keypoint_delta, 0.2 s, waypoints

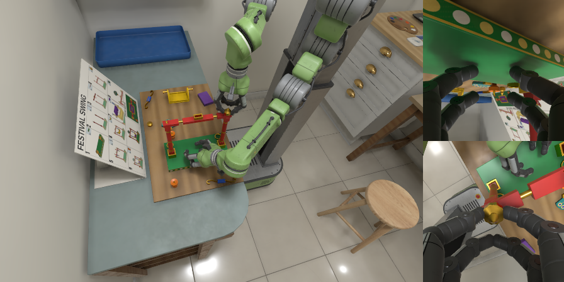R 103 555 503, 0 100 0, -98 0 19, 16, tips 18 -16 146, 18 17 147, -18 4 142, -18 -6 142. L -11 755 437, -53 67 52, -70 0 -71, 35, tips 19 26 146, 18 -26 146, -18 -26 146, -18 26 146. Base. Camera 813, 6 84 54, 100 -8 0

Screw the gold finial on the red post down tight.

R504500498484500498516500502t500527486i500461478m500475484r500526484 L501507501496501497503501504t500502501i500499502m500500500r500500500 B500500500
